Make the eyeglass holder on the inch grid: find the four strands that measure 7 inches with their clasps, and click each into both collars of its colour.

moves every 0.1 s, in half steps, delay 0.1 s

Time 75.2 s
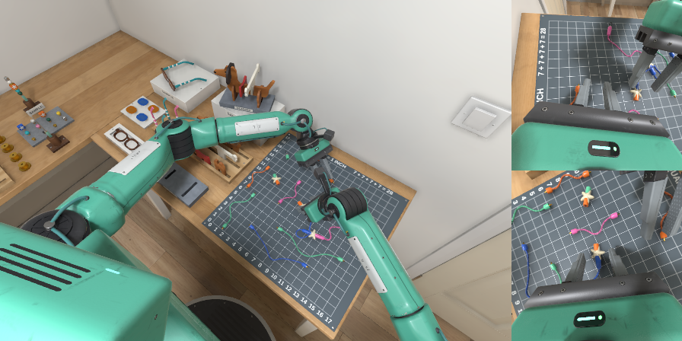C556 R536699354472588539580499559046e587669251 L556697376547565440421500439026e444656377

R493500505490500491500 L522510517490498491500
R497498500496500496500 L509502505
L501500499499500499500
hold
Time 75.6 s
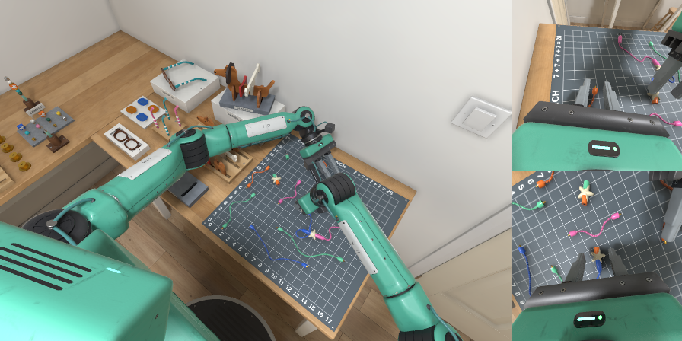C556 R535699355477592532580499559046e586667255 L561699379551557436422500438026e449657375

R499500499
hold
hold
hold
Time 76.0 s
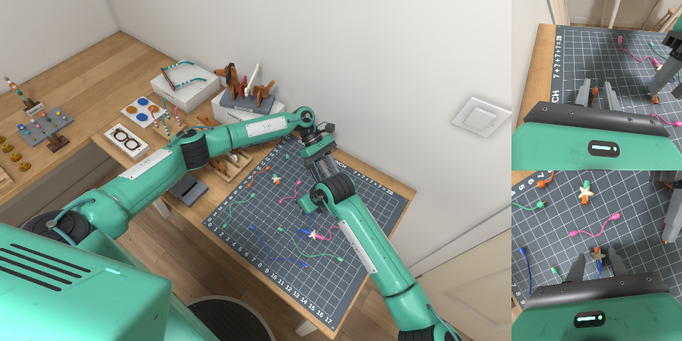C556 R534700355477592532580499560046e586667255 L561699379551557435422500438026e449657375

R499502499 L499500499
R499508499500502500500 L499506499501502499500
R499518499500504500500 L498516496501504499500
R499528499500504500500 L498524496503506500500
R500526497 L498524496
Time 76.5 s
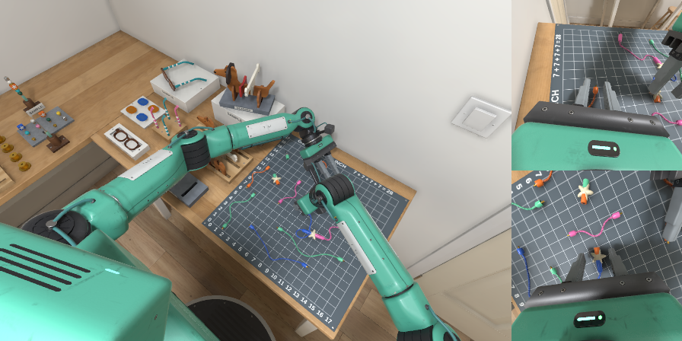C556 R534702355477592533581499558046e585668255 L561701380551557435421501439026e450658374

R500520497 L500518497
R499510499 L499510499
R499504499
hold
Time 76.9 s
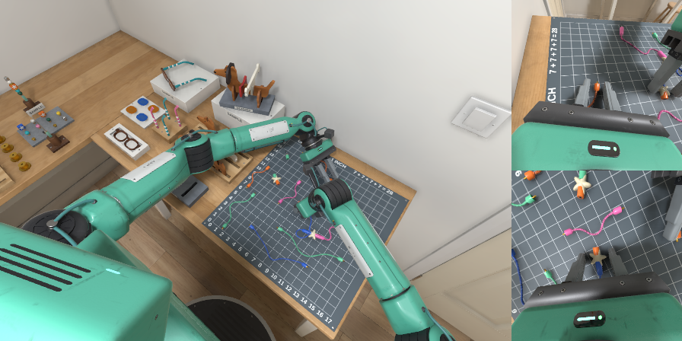C556 R534706355477592533582500558046e585670254 L561705379549558435420501440026e452659372

R499498499500502500460 L497498497500500500474
R499498499500502500460
R499498499500500500462
hold
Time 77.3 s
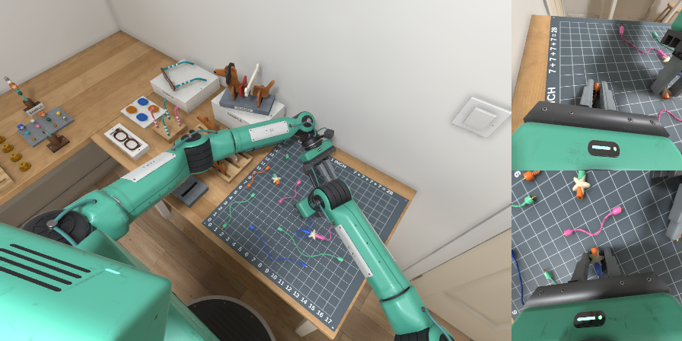C556 R534706355478592533582500557030e585670254 L561705379549558435420501440010e452659372

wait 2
R499496499 L499494499
R501492499 L499490499
R506482503500502500500 L496480499500502500500
R517476508500506500500 L489472498500506500500
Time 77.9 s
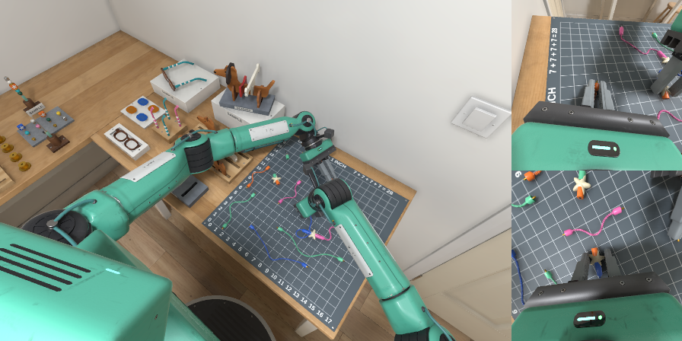C556 R534706355477592533582500557030e585670254 L561705379549558435420501440010e452659373

R539478520500512500500 L473474497500516500500
R564486531501520499500 L460486496500524500500
R578496539501526499500 L456498492500528500500
R578502542500526500500 L458506486500528500500
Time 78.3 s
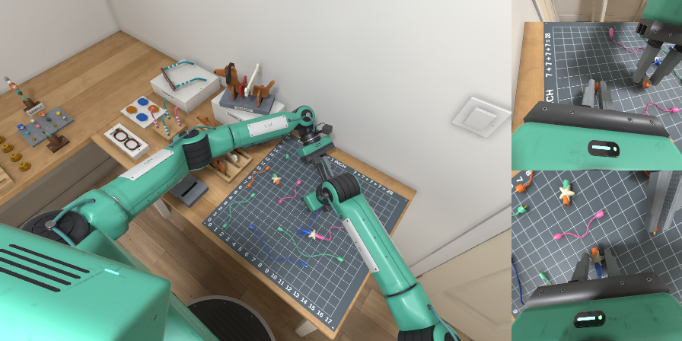C556 R542702359480592534586500550030e586667255 L556700379542558430414501449010e451657374

R559506533500520500500 L472508483500520500500
R535506521501512499500 L488508484500510500500
R513504509 L495504487500504500500
R502500504 L497500492
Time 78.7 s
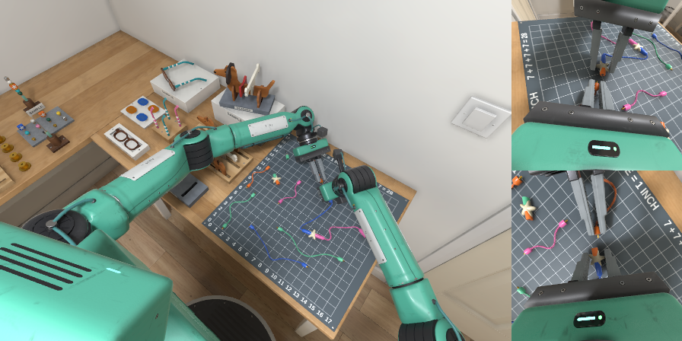C556 R555704366486592537593499537030e586666257 L551702376532558425408501462010e452657373

L498498496
hold
hold
hold
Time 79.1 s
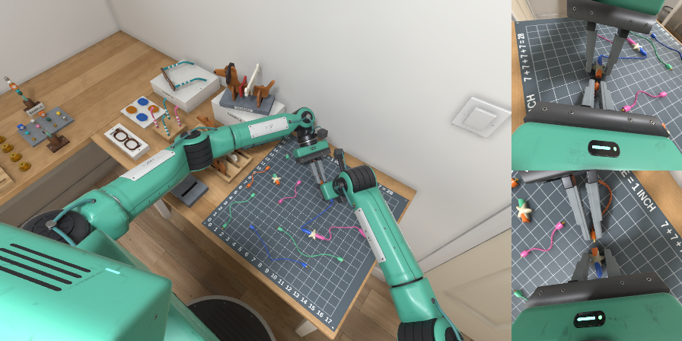C556 R555704367486592537593499537030e586666257 L551703376532558425408501462010e452657373

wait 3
L497498494500498500500
L498498490500496500500
L497498489500494500500
L498498487500494500500
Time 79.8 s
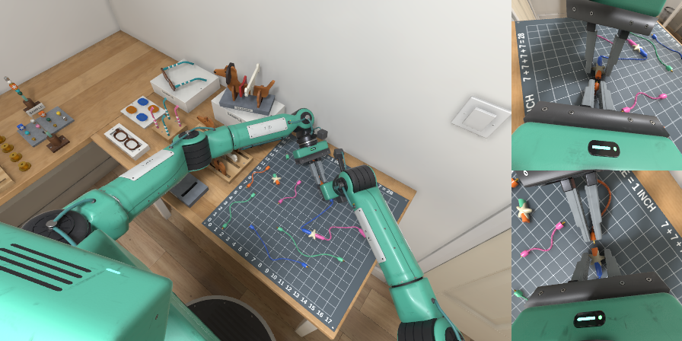C556 R555704367486592537593499537030e586666257 L551703375533558425408501460010e450658374

L498498490
L500498492
L502498491
L502498491
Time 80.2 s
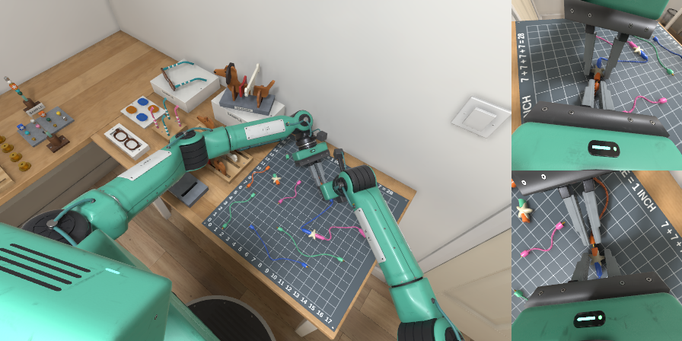C556 R555704367486592537593499537030e586666257 L551703373535558426409501458010e448659374

R497498503501502501500 L502498489
R495498509 L504496484499500499500
R493498513504500501500 L505496483
R492496514 L506496479
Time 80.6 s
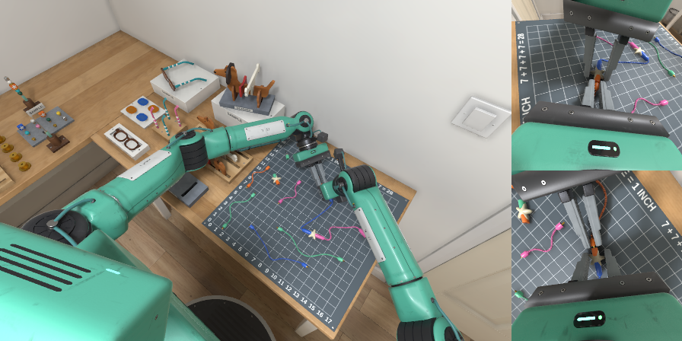C556 R555704367486592537593500536030e585666257 L551703373535558426410501457010e448659374

R492498512504500501500 L505498480496502499500
L505496480
hold
L506496479497502497500
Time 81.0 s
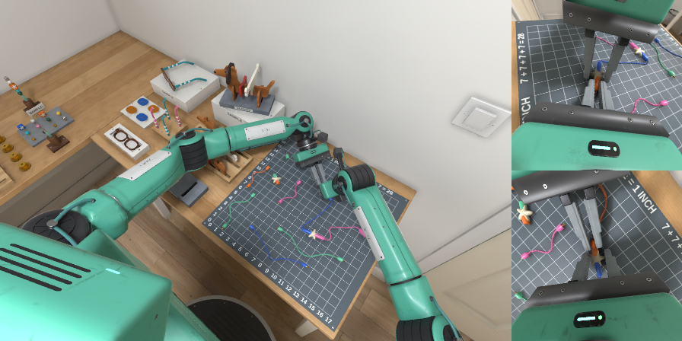C556 R555704368486592537593500537030e585666258 L551703373535558426410501457010e448659374

hold
hold
R495500506 L502498486
R497502503503500500500 L501502493499502499500
R499506499500500500500 L500504494500502500500
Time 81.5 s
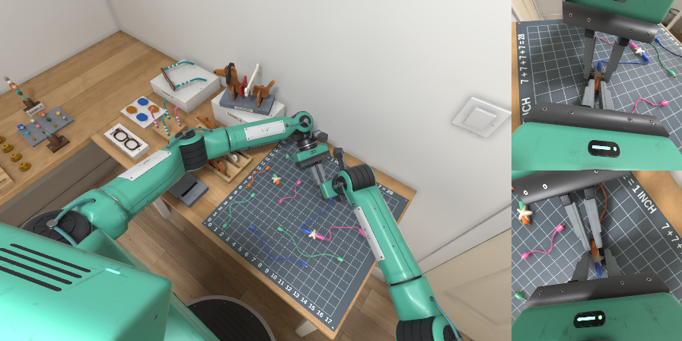C556 R555704368485592538593500537030e585666258 L551703373535558426410501457010e447659374

R499506499 L499506499
R500506497 L499504499500500500500
R500504497 L497504500
hold
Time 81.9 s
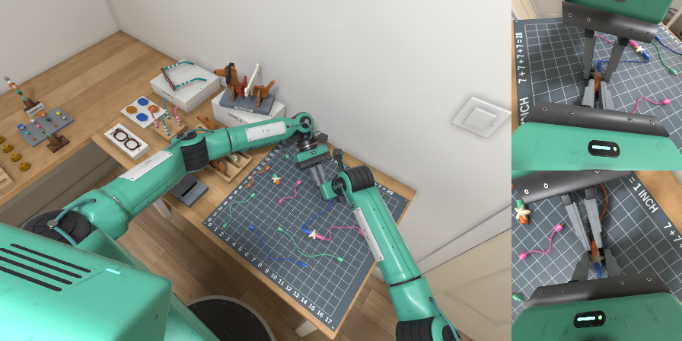C556 R555705368485592537593500537030e585667258 L551704373535558426409501458010e448659374

hold
hold
R500496497499500499513 L497498500501500501513
R500490494
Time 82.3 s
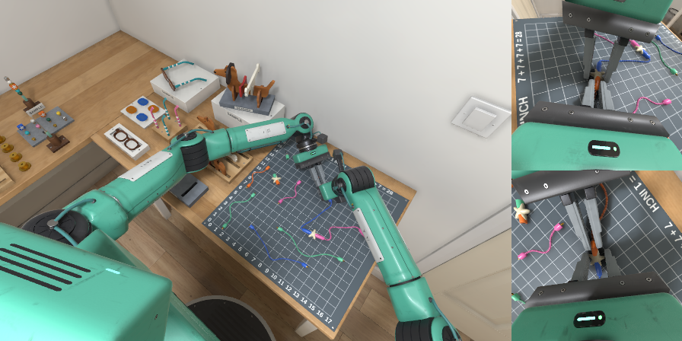C556 R555706368485591538593500537030e585667257 L551705373535558426409501458010e448660374

R502474491500500500500
R508458486503500500500
R517438475506498503500
R527424468510496504500
